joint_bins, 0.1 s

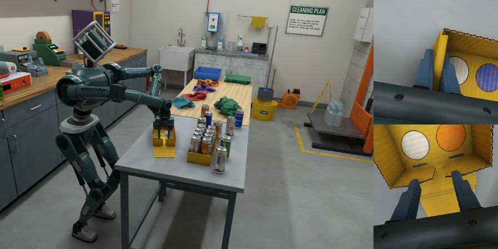R joints 100 7 -117 67 -70 71 -58, 541 -34 896, 0 -1 -100, 93 36 0, 45. L joints 97 42 -125 119 -138 73 116, 480 222 857, 55 24 -80, 38 -92 -1, 8. Torso joints 378. Base. Camera 1101 -1555 1659, -25 89 -39, 95 29 7

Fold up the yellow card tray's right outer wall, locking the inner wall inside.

128 128 128 127 128 128 128 105 125 128 127 127 122 127 131 14 128 128 128 128
